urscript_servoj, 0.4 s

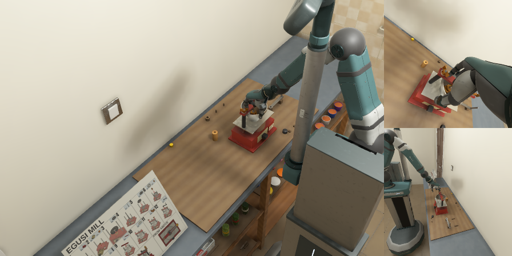R joints -82 20 128 -4 0, 116 485 244, 0 0 -100, 14 99 0, 42, tips 16 8 124, 14 88 125, 6 43 74. Torso joints 739. Base. Camera -890 -193 1378, 48 52 -71, 67 -74 -8
servoj([-1.4252, 0.3411, 2.2270, -0.0766, -0.0025])
rq_move(142)
set_thumb([0.016, 0.008, 0.124])
set_index([0.014, 0.088, 0.125])
set_middle([0.006, 0.043, 0.074])
set_torso([0.739])
set_base([0.000, 0.000, 0.0000])

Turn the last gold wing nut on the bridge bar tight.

servoj([-1.4444, 0.3249, 2.2497, -0.0785, -0.0002])
rq_move(152)
set_thumb([0.016, 0.009, 0.124])
set_index([0.015, 0.080, 0.126])
set_base([0.000, 0.000, 0.0001])
